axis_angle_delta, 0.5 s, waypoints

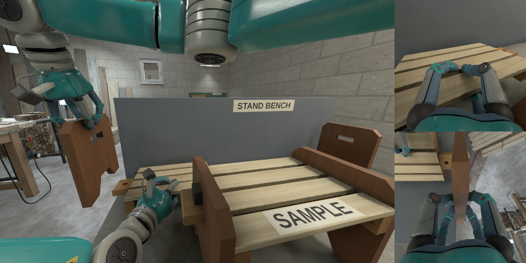R 574 -15 261, 34 -16 -93, 89 38 26, 22, tips 0 -17 122, 18 0 123, 0 18 122, -18 0 123. L 477 -185 68, 68 -73 -11, -47 -53 71, 11, tips 0 12 121, 13 0 122, 0 -12 120, -10 0 123. Base. Head -35 15. Camera 153 -54 326, 79 -56 -26, -58 -81 0

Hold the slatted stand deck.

right position: 0.0 0.0 -5.0; rotation: -0.36 -0.92 -0.17 0.2; gripper: 0.8; thumb: 0.1 2.2 -1.4; index: -3.4 0.0 -2.5; middle: 0.3 -3.2 -2.3; ring: 3.2 0.0 -2.3
left position: 0.2 0.7 8.0; rotation: -0.69 -0.69 0.22 5.6; gripper: 0.0; thumb: 0.0 -1.9 -1.4; index: -3.0 0.0 -2.4; middle: 0.0 2.7 -2.0; ring: 3.2 0.0 -2.8
base: 0.0 0.0 0.0
